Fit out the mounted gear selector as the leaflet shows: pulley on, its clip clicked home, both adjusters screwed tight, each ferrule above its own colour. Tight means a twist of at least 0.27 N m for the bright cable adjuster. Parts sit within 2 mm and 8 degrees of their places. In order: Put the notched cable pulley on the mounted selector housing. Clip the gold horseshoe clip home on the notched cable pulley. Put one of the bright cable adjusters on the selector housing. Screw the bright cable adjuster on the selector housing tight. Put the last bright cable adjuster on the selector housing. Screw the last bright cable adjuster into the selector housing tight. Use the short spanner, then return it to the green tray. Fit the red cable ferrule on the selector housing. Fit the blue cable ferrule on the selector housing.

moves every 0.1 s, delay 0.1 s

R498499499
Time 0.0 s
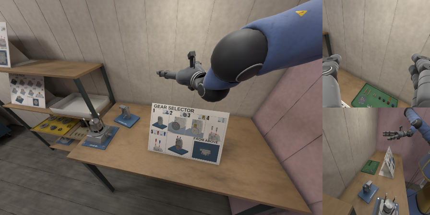C538 R523541378478514597597491523152t500408677i515590678m485590678e637473302

B498503500
B493509500
B485518500
B478528500
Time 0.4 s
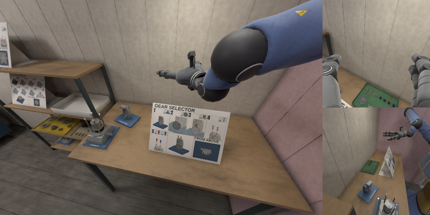C538 R523541378478514596597492523152t500408677i515590678m485590678e637473302

B472536500
B466543499
B462548499
B460551500
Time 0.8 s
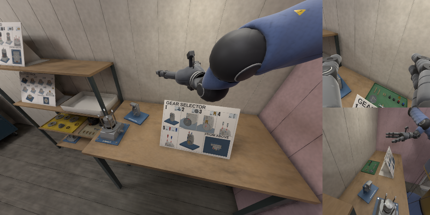C538 R522541378478514596597491524152t500408677i515590678m485590678e638472304

B458553500
B459551500
B461549500
B464546500
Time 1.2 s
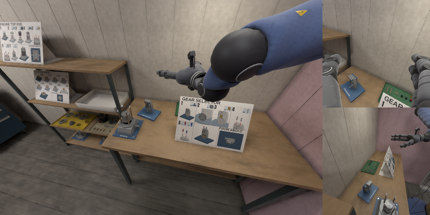C537 R523541378478514597597491523152t500408677i515590678m485590678e640473304

B469540499
B475532499
B481523500
B489514500
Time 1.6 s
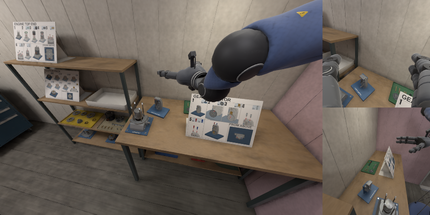C537 R524541379478514597597491523152t500408677i515590678m485590678e641474303

hold
hold
hold
hold
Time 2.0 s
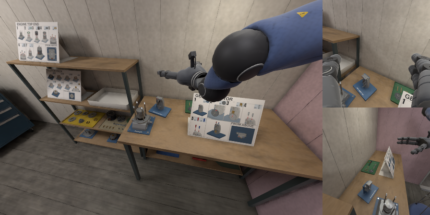C538 R524541379478514597597492523152t500408677i515590678m485590678e638475302

hold
hold
hold
hold
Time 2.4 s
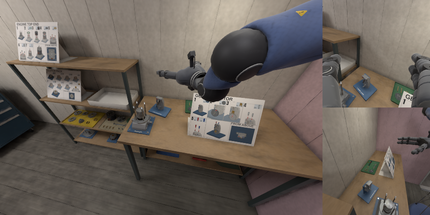C538 R523541378478514597597491523152t500408677i515590678m485590678e637473302

R498498504494501507500
R497497511487503515500
R497496518480505522500
R497496523475507527500e524515490
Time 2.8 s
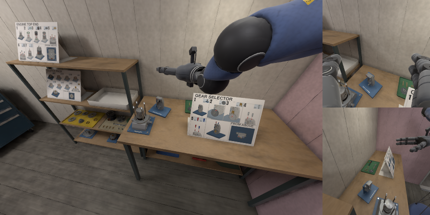C538 R523541382479523595598508520152t500408677i515590678m485590678e640475301

R498495526472510530500e517511492
R497496527471513531500
R497503527470516529500
R498510528470518528500
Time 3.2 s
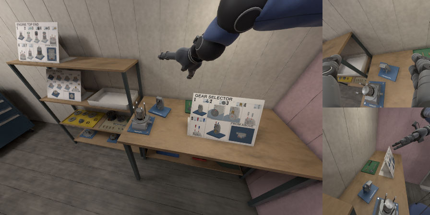C537 R522541393478550584585552491152t500408677i515590678m485590678e645479300

R497519528471521526500e492516521
R498529528471523523500e487518526
R497538527472524521500e484523531
R497547527472526519500e483530535
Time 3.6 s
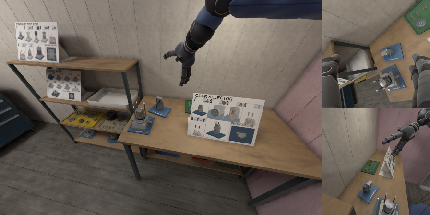C538 R522551404478574563551564443152t500408677i515590678m485590678e640484308

R498552526474526515500e481532535
R498554524477525513500e480534534
R498554521479523510500
R498555520480523508500e478533530
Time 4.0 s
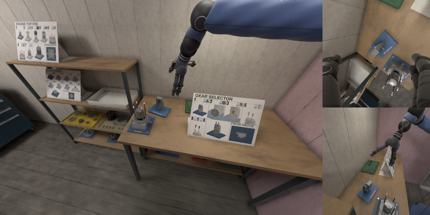C538 R521574414479589540510543410152t500408677i515590678m485590678e632497322

R498557520480523506500e472521526
R497555520481523505500e470520525
R497553519482523503500
R498551517483522502500e468528525
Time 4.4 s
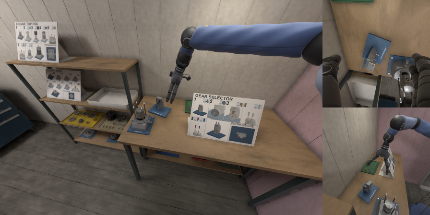C538 R521599423481596519475514404152t500408677i515590678m485590678e621507334

R498541513488516501500e473515517
R499529507493510500500e482510511
R499514502
R499504500500501500500
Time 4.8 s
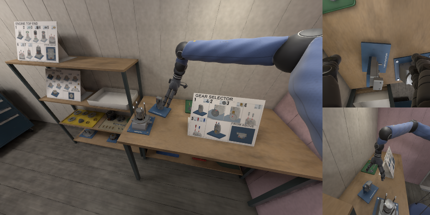C538 R521615427482598507455498411152t500408677i515590678m485590678e610515341

R499499499
hold
hold
hold
R498498499
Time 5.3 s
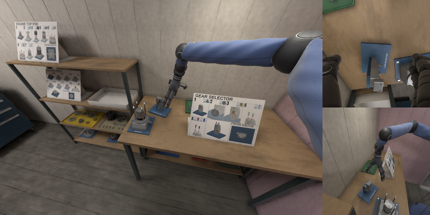C538 R521616427482598507455498411152t500408677i515590678m485590678e610516342

R497497499
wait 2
R499499499
hold
R498503499
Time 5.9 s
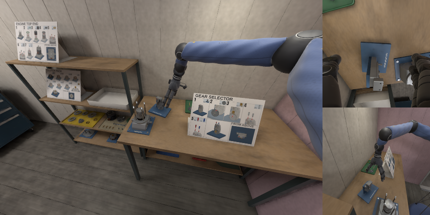C538 R521615427482598507455498411152t500408677i515590678m485590678e609515342

R495514501
R492526503
R489536505
R488540505
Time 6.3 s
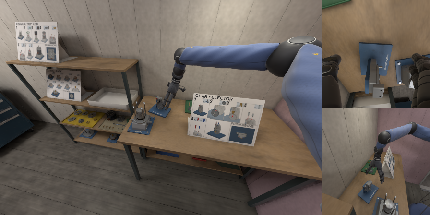C538 R519623428482598507455498411152t500408677i515590678m485590678e608519343

R488540504
R490534504e489522508
R491529503
R493523502
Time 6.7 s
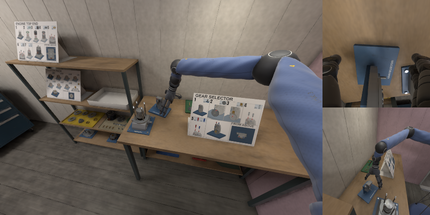C538 R514639431482598507455498411152t500408677i515590678m485590678e603529347

R495518501
R497513500
R498511499
R499507499
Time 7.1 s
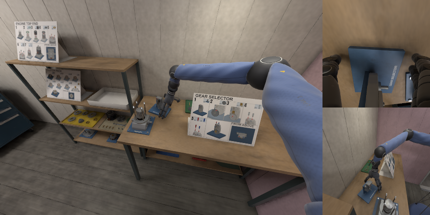C538 R513647431482598507455498411152t500408677i515590678m485590678e601535349

hold
hold
Rt500502500i500498500m500498500
Rt500511500i500489500m500489500
R499499500t500512500i500488500m500488500
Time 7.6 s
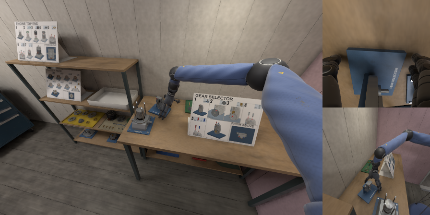C538 R513649431482598507455498411152t500408677i515590678m485590678e602536349

Rt500511499i500489499m500489499
Rt500508499i500490499m500490499
Rt500507500i500491500m500491500
Rt500506500i500500501m500495500
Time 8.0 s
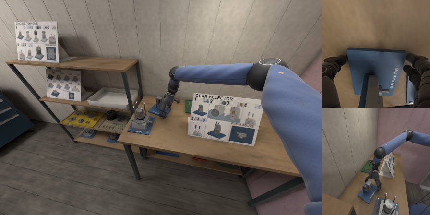C538 R513649431482598507455498411130t500422676i515576678m485575678e601536349

Rt500501501i500497501
Rt500507503i500488502m500489502
Rt500518504i500478502m500480502
Rt500525503i500474502m500476502
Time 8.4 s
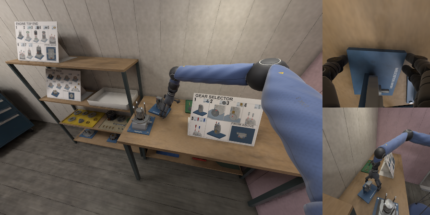C538 R513649431482598507455498411126t500425677i515574678m485573678e601536349

Rt500525502i500476501
Rt500528501i500474501m500475501
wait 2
R501500501500498500500
R503500502500497500500
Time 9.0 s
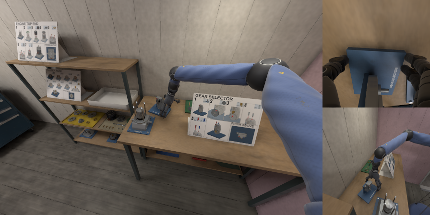C538 R513648431482598507455498411123t500426678i515572679m485570678e602536349

R504500503500496499500
R506500503500495499500t500526501i500472501
R506500504500493499500
R507500504500493499500
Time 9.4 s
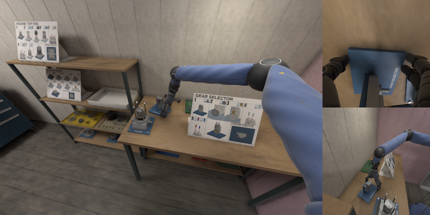C538 R514648432481598506458497409121t500429678i515575678m485569678e602536349

Rt500521501i500467501m500481501
R504502502t500516501i500473502m500486501
Rt500514501i500473502m500486501
R504502501503496498500t500512501i500474503m500487501
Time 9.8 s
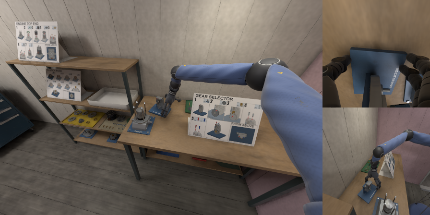C538 R515648433480598504460495408118t500432678i515577677m485566679e601536349

Rt500510501m500488501
R503502501t500507501i500481503m500491501
R501502499502499496500t500502500i500494501m500497500
R499501498502501495500t500499500i500501500m500501500
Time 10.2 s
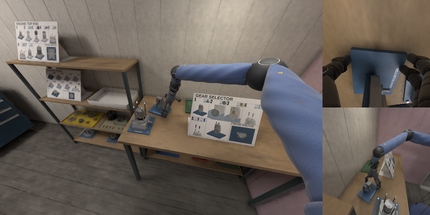C538 R515648433480598504460496408118t500432679i515578677m485567679e601536349

R496501496502502495500t500498500i500502500m500502500
R495501495502503495500t500497500i500503500m500504500
R495501496t500496500i500504500m500506500
Rt500487499i500509501m500519500
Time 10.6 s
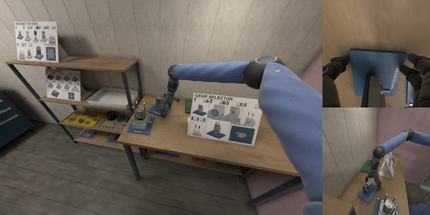C538 R514647432486599505456498410123t500428678i515580677m485567678e598534350

R497504498501500497500t500486499i500506501m500522499
R497506498500500496500i500501501m500520498
R497504499499500496500t500496499m500504499
R498503499499500496500m500498500
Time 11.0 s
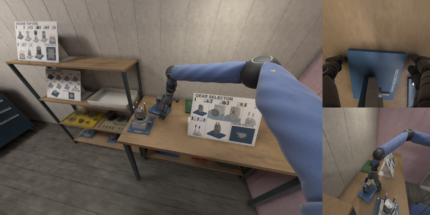C538 R513649431489599505456499410152t500414677i515586678m485589677e595534351

Rm500495501
hold
hold
Rt500508500i500491500m500491500
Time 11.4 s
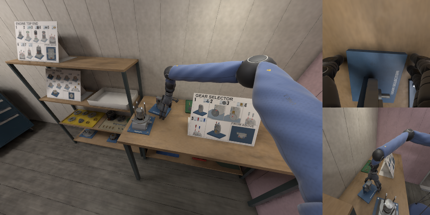C538 R513650431492600504456500410149t500414677i515585678m485585678e592534351

Rt500511500i500487500m500488500
Rt500511500i500486501m500489500
Rt500509500i500493501m500496500
Rt500507500i500493501m500501500
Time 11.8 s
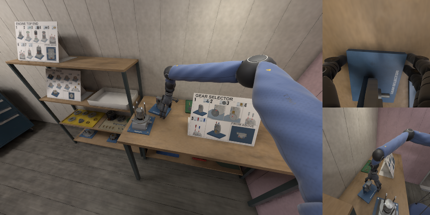C538 R513650431492600504456500410130t500423676i515576677m485574678e592534352

R499501500t500502501i500493501
Rt500493500
Rt500501501i500495501m500496500
Rt500514502i500486502m500488502
Rt500528502i500478503m500479502
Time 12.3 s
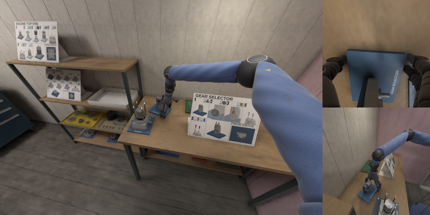C538 R513650431492600503456500410131t500421677i515575677m485575678e591534352

Rt500531502i500475503m500477503
Rt500530501i500474502m500476502
hold
hold
Ri500474502
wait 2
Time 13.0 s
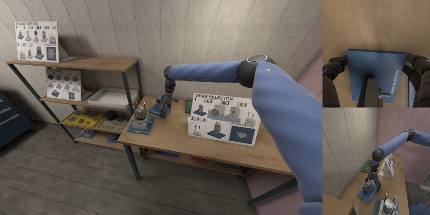C538 R513650431492600503456500410124t500427677i515573678m485573679e591534352

R501501502500499500500
R503501504500497500500
R505501505500496500500
R506501507500495500500
R507501507500494500500t500526501i500471502m500473502
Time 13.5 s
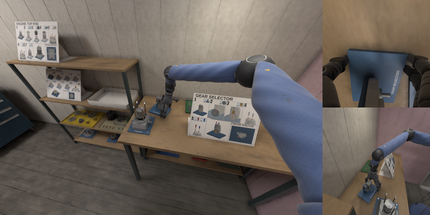C538 R514650432492600503457500410124t500429677i515575678m485575678e591534352

R507501507500494501500
R508501506500494501500t500526500i500472502m500474502
R508501506500494500500
R509501506500495500500
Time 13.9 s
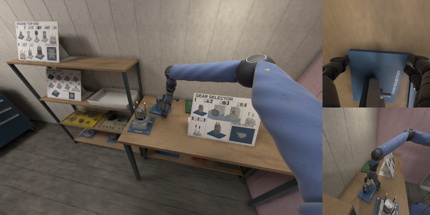C538 R515650434492600504463500407124t500430678i515576677m485576678e591534352

R509501506499495500500
R508501505499496500500
hold
R506501502
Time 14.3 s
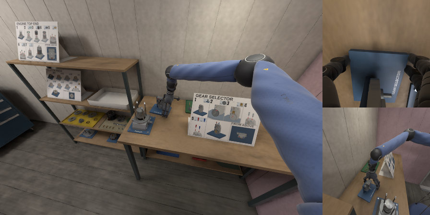C538 R517650436492600503467500405124t500431677i515577677m485577678e590533352

hold
R506501502499498500500
R508501504499496500500
R510501506499495500500
R511501507499494500500
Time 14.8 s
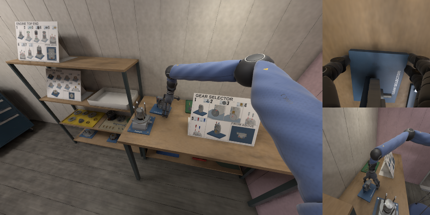C538 R517650436492600503469500405124t500431677i515577677m485577678e590533352

R512501508499493500500
R512501508499493500500
R512501508499493500500
R512501509499493500500e493499501
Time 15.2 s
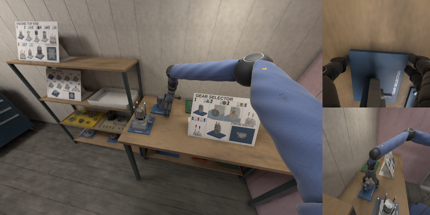C538 R519650438492600502477500403124t500431677i515578677m485577677e589533352

R512501509499493500500
R512501509499493500500
R511501509500493500500
R511501509499493500500
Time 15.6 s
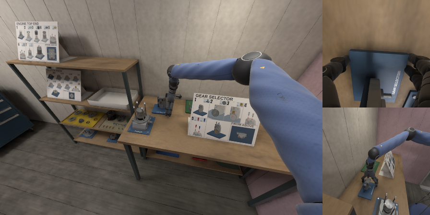C538 R521650441491600502486500401124t500431677i515578677m485577677e587531353

R511501509499493500500
R511501509500494499500
R511501509499494499500
hold
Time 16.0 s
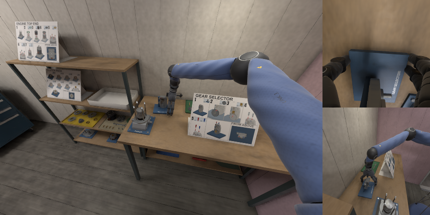C538 R522650444491600501494500400124t500432677i515578677m485578677e585531353

R508501504500498500500
hold
hold
R503500499t500518501i500478503m500479503
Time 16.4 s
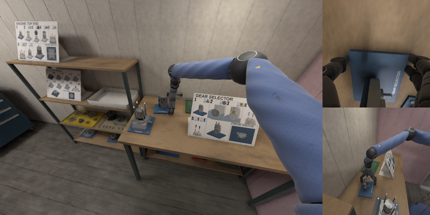C538 R523650445491600501498500400124t500431677i515578677m485577677e584531353

R500499497t500506501i500492502m500493502
R500499497t500499500i500501500m500501500
R501498498t500499500i500503500m500503500
R502491498t500499500i500505500m500505500
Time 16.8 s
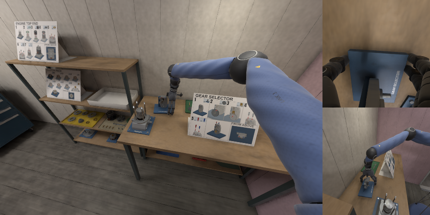C538 R523650444491600500498500400126t500428677i515577677m485577678e584530352

R502482498t500498501i500505500m500505500
R505471498t500490500i500508500m500509500
R510463499t500490500i500505501m500505500
R514457499t500489499i500502501m500502500
